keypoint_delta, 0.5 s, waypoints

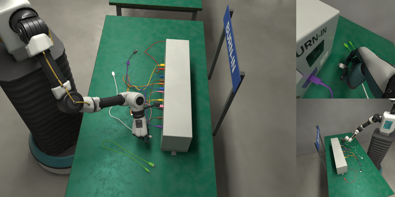R 38 1304 668, 28 96 -2, -6 0 -100, 2, tips 18 34 106, 19 57 108, 6 45 62, -10 43 56, -22 42 50. Base. Camera 1344, 3 82 57, 100 -3 0

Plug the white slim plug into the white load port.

R505501500510498496510498504t501509495i501491494m500500500r500500500l501500501 B500500500
